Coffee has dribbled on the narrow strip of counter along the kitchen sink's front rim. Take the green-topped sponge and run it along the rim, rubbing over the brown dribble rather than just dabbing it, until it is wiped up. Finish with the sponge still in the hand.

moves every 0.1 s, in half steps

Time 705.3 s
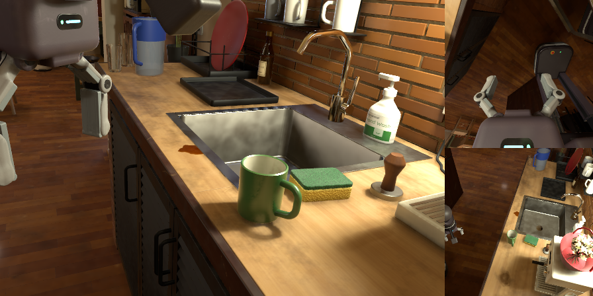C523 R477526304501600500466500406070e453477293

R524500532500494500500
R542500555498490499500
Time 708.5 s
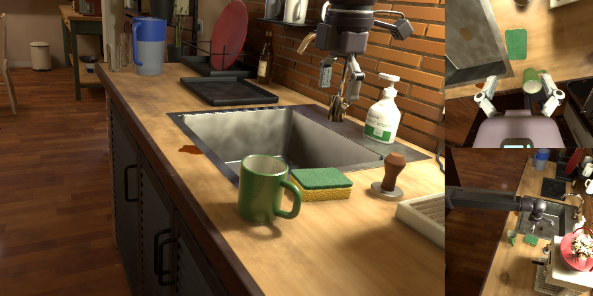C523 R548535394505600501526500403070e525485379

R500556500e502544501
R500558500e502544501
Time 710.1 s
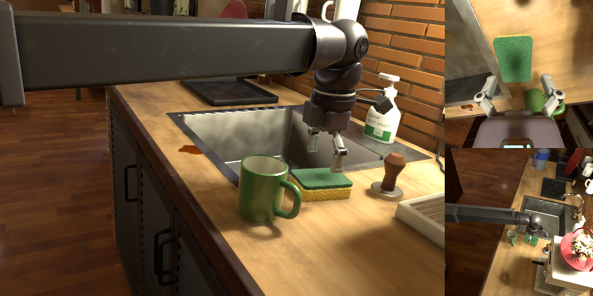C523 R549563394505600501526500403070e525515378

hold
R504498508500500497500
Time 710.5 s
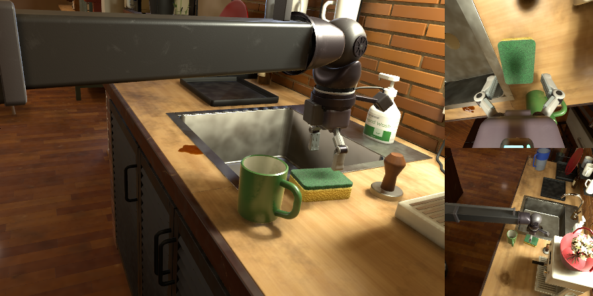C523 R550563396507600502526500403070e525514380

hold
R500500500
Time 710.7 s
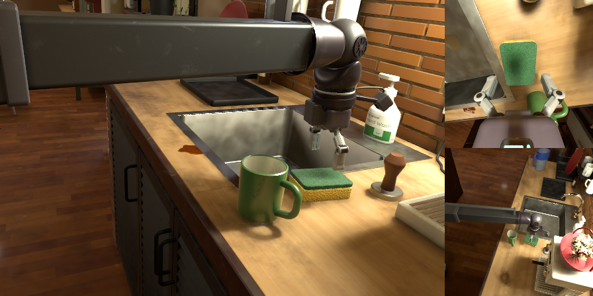C523 R550563397507600502526500403070e525515381

hold
hold
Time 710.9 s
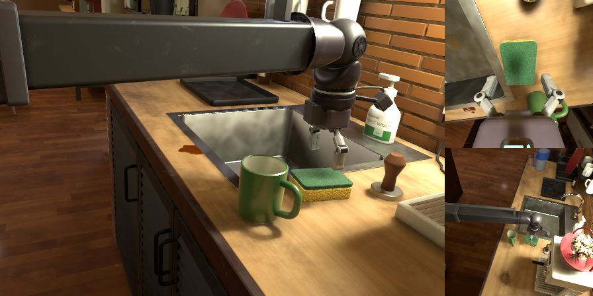C523 R550563397507600502526500403070e525515381

R500508500e500508500
R500524500e500524500
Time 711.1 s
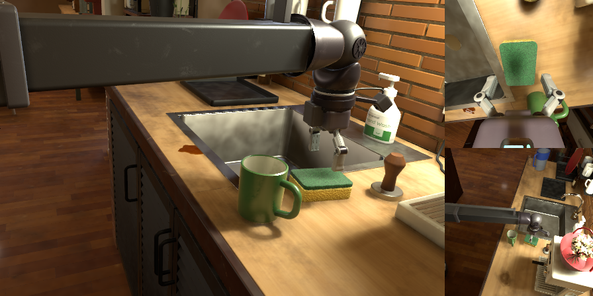C523 R550564397507600502526500403070e525515381

R500542500e500538500
R500550500e500544500
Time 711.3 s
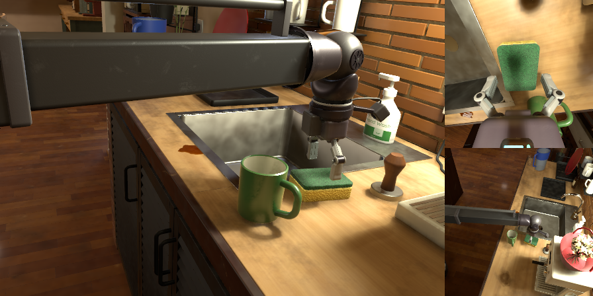C523 R550569397507600502526500403070e525519381

R500548500e500546500
R500538500e500540500
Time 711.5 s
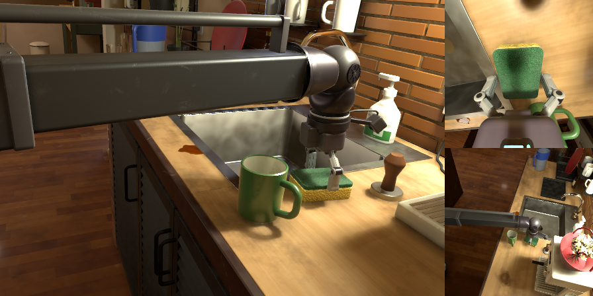C523 R550574397507600502526500403070e525524381

R500522500e500522500
hold
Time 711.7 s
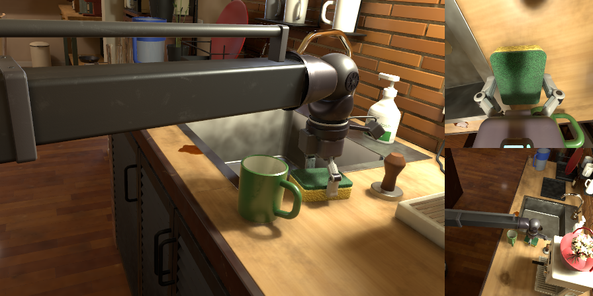C523 R550576397507600502526500403070e525527381

hold
hold
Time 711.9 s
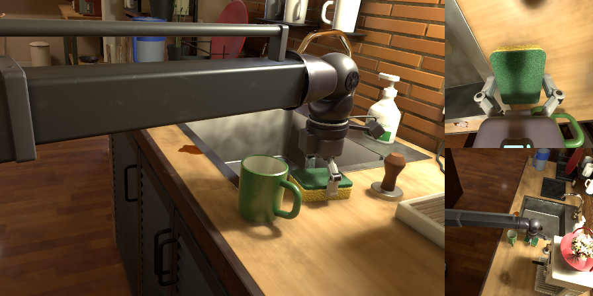C523 R550576397507600502526500403070e525527381

hold
R504500501500500500480
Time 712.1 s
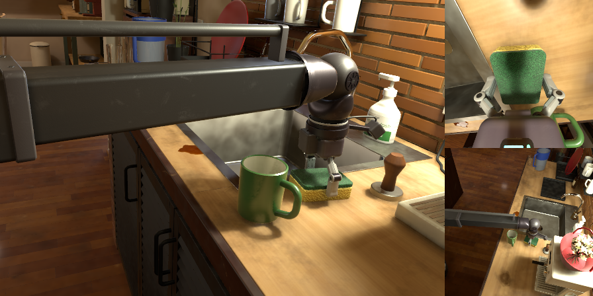C523 R550576397507600502526500403070e525527381

R506500502
hold
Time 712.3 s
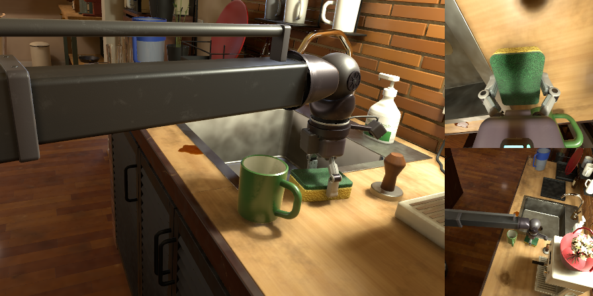C523 R551576397507600502526500403059e526527381

hold
hold
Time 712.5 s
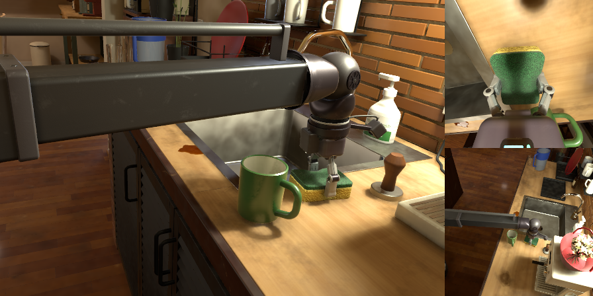C523 R550576397507600502526500403052e526527381

hold
hold
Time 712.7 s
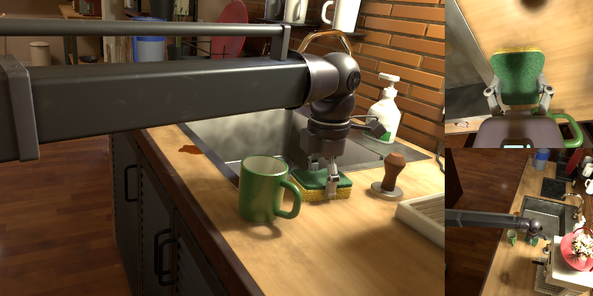C523 R550576397507600502526500403052e526527381

R502500501500500500496
hold
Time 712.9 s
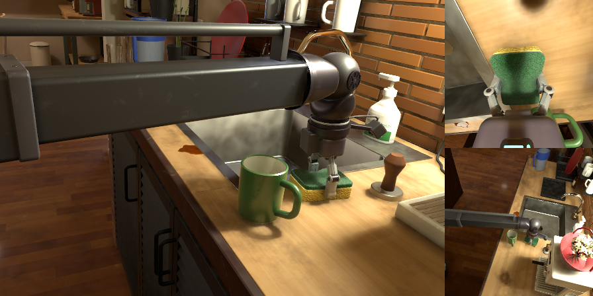C523 R551576397508600502526500403051e526527381

hold
R500500500500500500496
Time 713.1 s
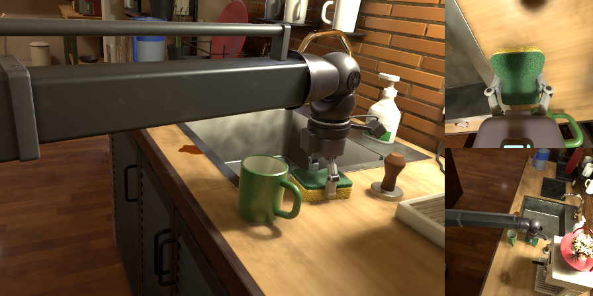C523 R551576397508600502526500403050e526527381

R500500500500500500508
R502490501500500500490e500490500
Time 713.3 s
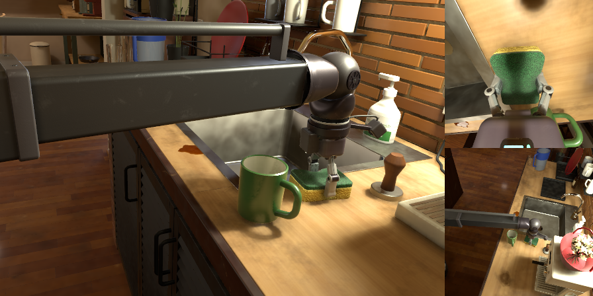C523 R550575397508600502526500403051e526527381

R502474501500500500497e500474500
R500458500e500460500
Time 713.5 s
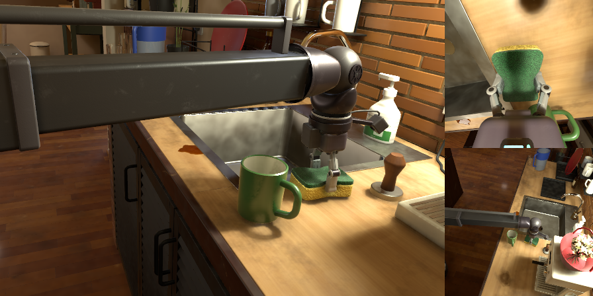C523 R551573397508600502526500403046e526524381

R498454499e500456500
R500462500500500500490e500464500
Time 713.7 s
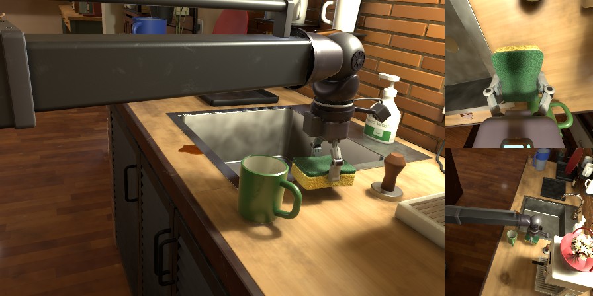C523 R551567397508600502526500403054e526520381

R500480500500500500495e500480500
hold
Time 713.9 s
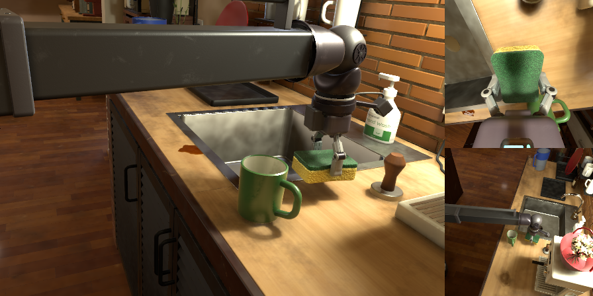C523 R551566397508600502526500403058e526517381

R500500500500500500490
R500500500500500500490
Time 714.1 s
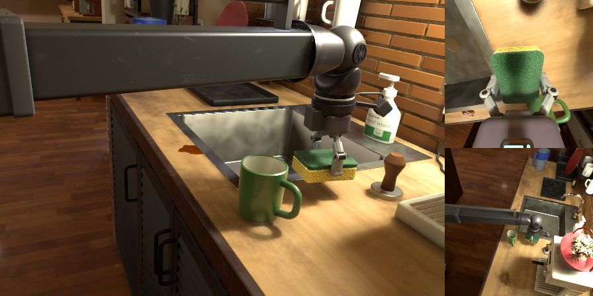C523 R551566397508600502526500403061e526517381

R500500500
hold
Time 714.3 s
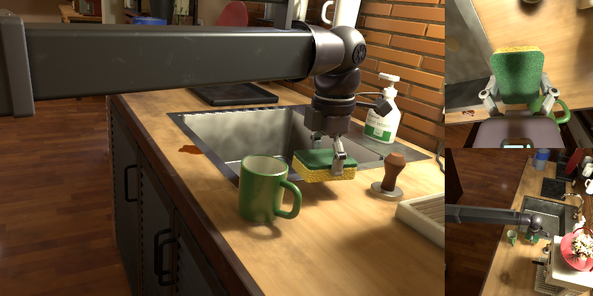C523 R551566397508600502526500403062e526517381

hold
hold
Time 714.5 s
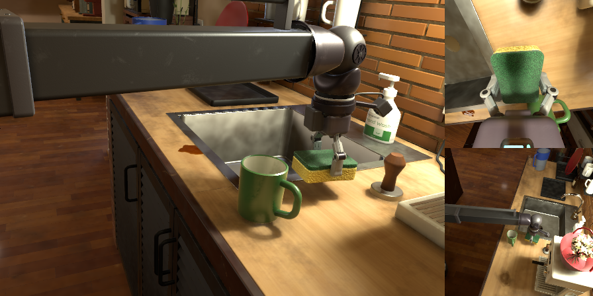C523 R551566397508600502526500403056e526517381

hold
hold
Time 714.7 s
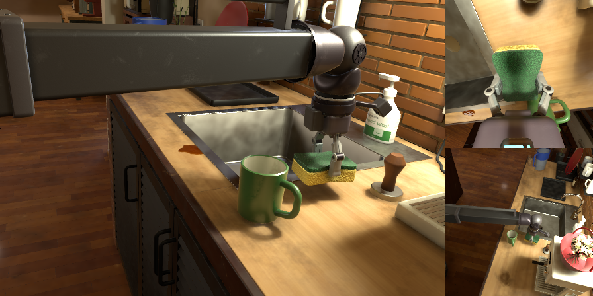C523 R551566397508600502526500403051e526517381

hold
R489500505500508500500
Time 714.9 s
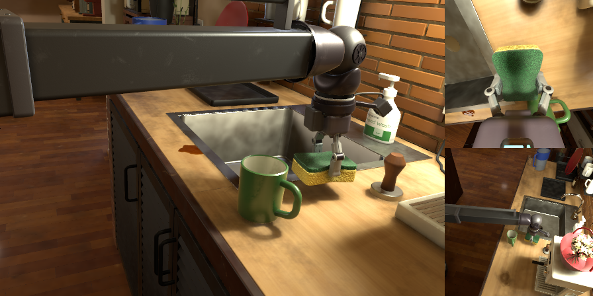C523 R550566397508600502525500403050e526517381

R474500509500518500500
R460500515500528500496
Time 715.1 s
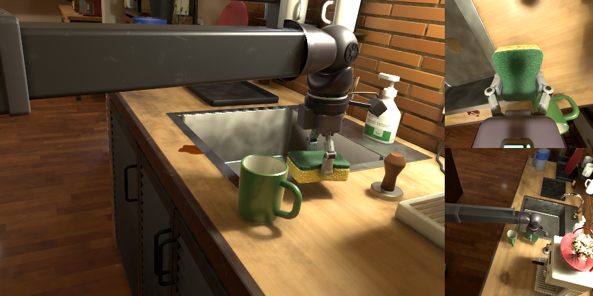C523 R548566398508600502520500402050e523517382

R451500517500534500490
R447500519500536500500
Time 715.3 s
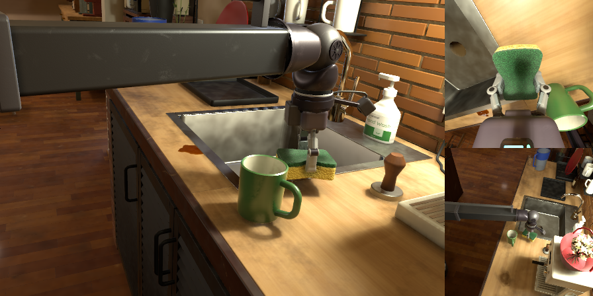C523 R541566400508600501504500400043e518517384

R446500520500538500505
R448500522500538500500
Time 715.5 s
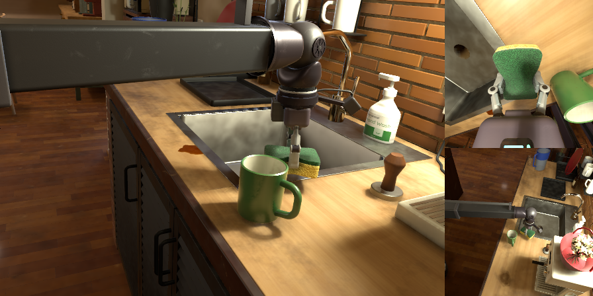C523 R537566402508600500493500400043e513517386

R449500520500538500500
R446500520500538500500
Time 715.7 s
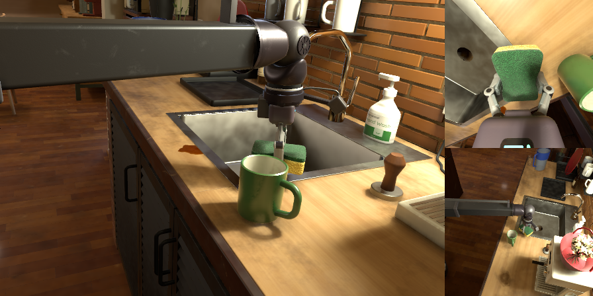C523 R530566405508600498476500403052e508517389

R446500520499536502497
R447500519499536502500
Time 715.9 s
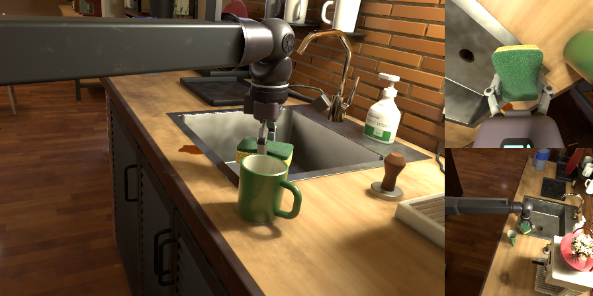C523 R524566407507600497463500407051e502517391

R449500520500538500500
R446500520500538500500
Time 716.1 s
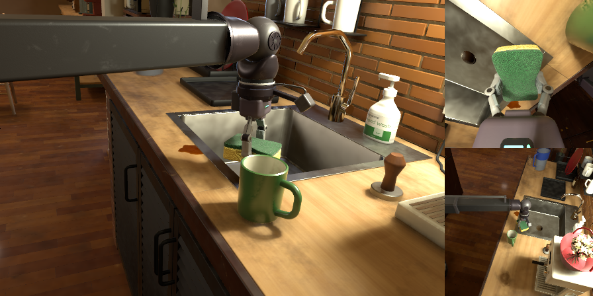C523 R518566410507600496450500414050e497517394

R447500519500538500500
R446500520500538500500
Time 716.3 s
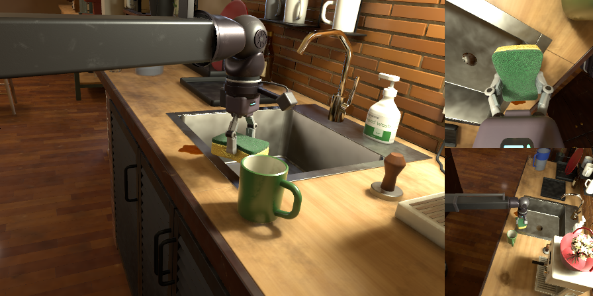C523 R513566412506600495438500422050e492517396

R447500519500538500500
R447500519500536500500
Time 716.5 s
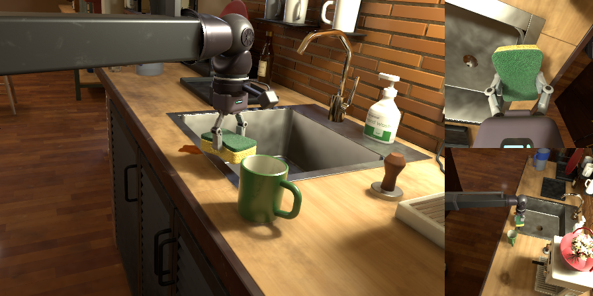C523 R507566414505600494427500431050e487517398

R448500522500536500500
R452500519500536500500
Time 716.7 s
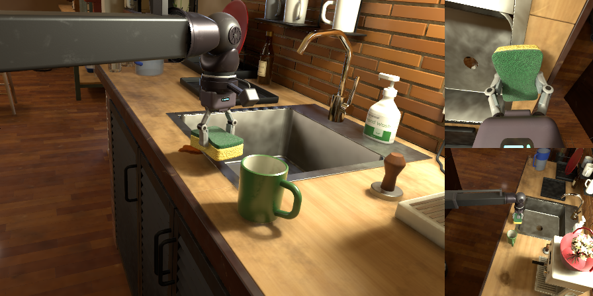C523 R501566417505600494419500442050e482517400

R456500517500532500500
R463500513500524500500
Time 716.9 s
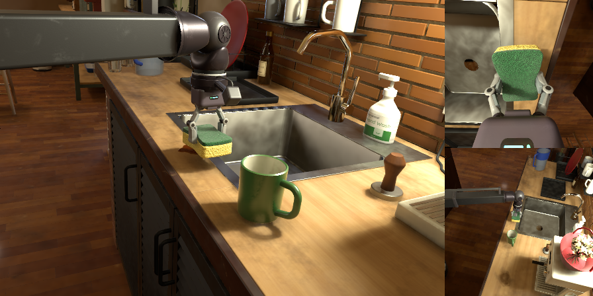C523 R497566418504600493413500451050e478517402

R474500509499518502500
hold
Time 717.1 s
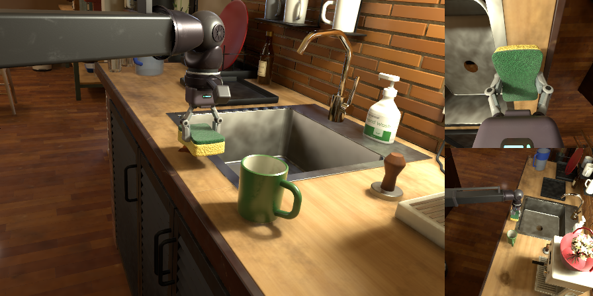C523 R495566419503600493410500455050e475517403

R499500502500502500500
hold
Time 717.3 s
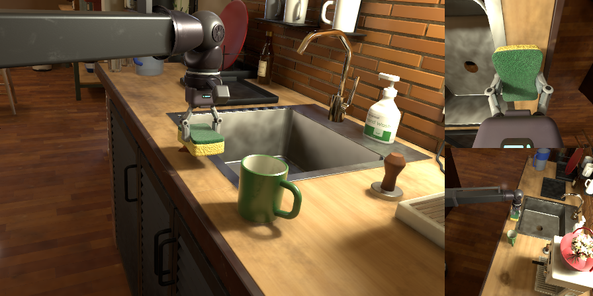C523 R494566419503600493410500456050e475517404

hold
hold
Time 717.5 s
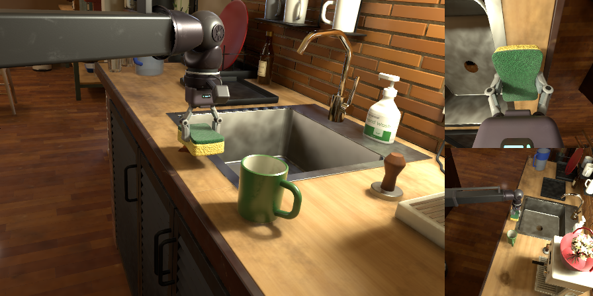C523 R494566419503600493410500456050e475517404

R500510500e498510499
R500526500e498528499
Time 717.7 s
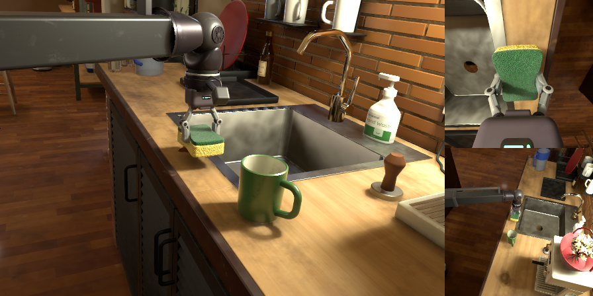C523 R494567419503600493410500456050e475518404

R500542500e498540499
R500546500e498544499
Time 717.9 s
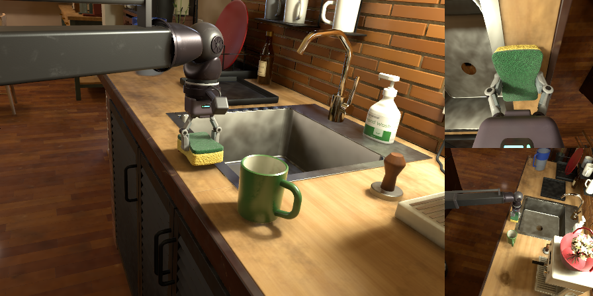C523 R494571419503600493410500456050e475522404

R500538500e500538500
R500520500e500520500
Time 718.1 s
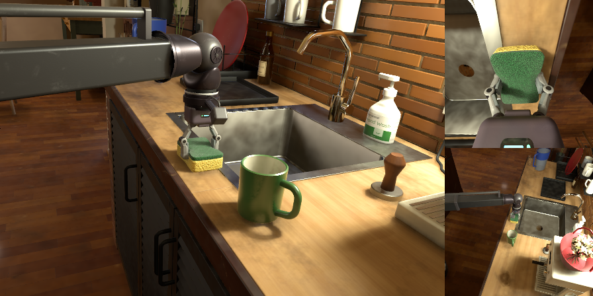C523 R494575419503600493410500456051e475526404

R500504500500500500496
R500500500500500500508
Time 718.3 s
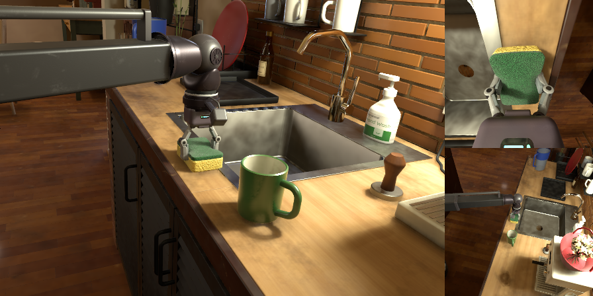C523 R494576419503600493410500456051e475527404

hold
hold
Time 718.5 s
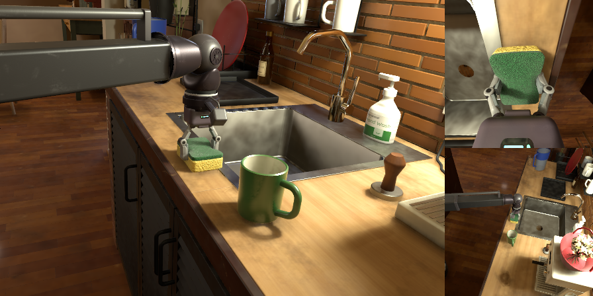C523 R494576419503600493410500456052e475527404

hold
hold
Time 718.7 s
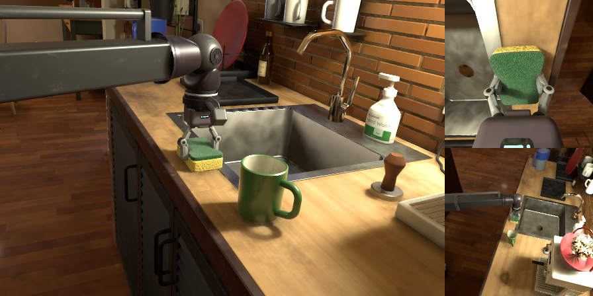C523 R494576419503600493410500456052e475527404

R496500509
R489500522
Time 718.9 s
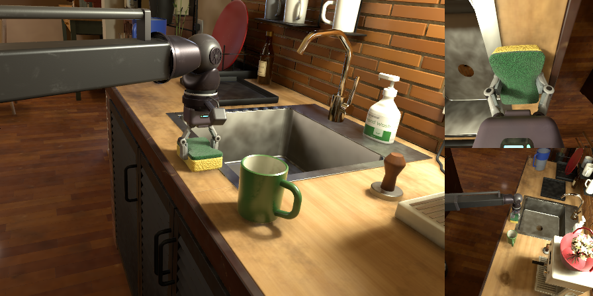C523 R494576420504600493410500456052e475527404

R479500539
R470500555
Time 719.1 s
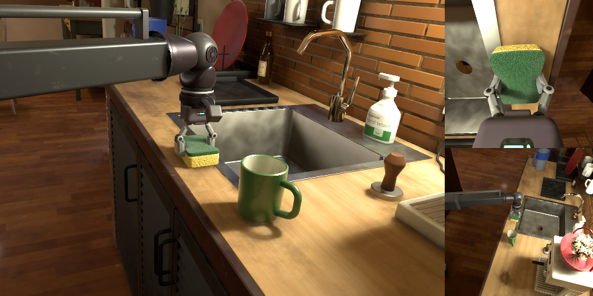C523 R491576425504600492410500456052e473527408

R465500569
R464500575
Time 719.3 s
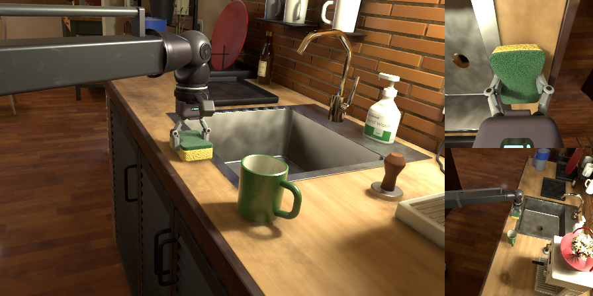C523 R489576430504600492410500456052e470527414

R463500572
R469500564
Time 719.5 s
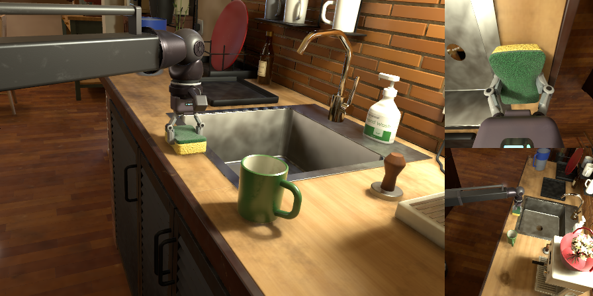C523 R484576439504600492410500456052e467527421

R476500547
R486500529
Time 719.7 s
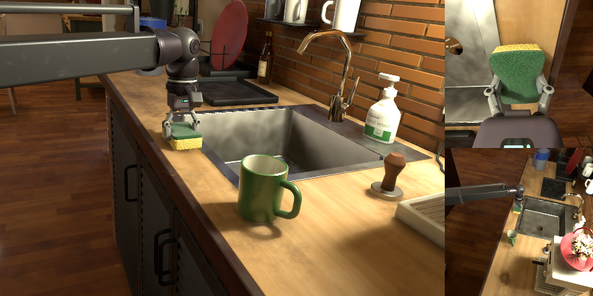C523 R482576443504600492410500456052e465527426

R500500510
R512500494
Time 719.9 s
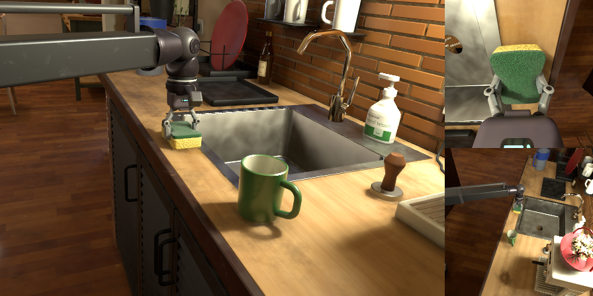C523 R482576444503600492410500456052e465527427

R524500473
R534500456
